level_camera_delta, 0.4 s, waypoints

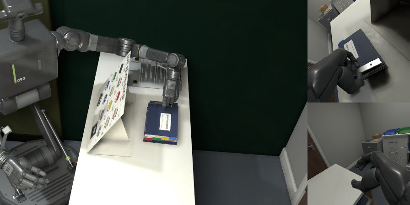R -288 1182 849, 84 53 10, 29 -29 -91, 35, tips 15 22 124, 24 72 125, 7 72 125, -10 40 66, -21 39 60. L 163 1334 1429, -10 99 4, 6 -4 100, 5, tips 17 -33 106, 18 -61 110, 6 -45 63, -10 -43 55, -22 -42 50. Base. Camera 1383, 6 68 73, 100 -9 0

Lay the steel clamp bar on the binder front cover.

R500500500500500500499t500500500i500500500m500500500r500500499l500500500 L500502500499498501495t500497499i501506496m500500500r500500500l500500500 B500500500
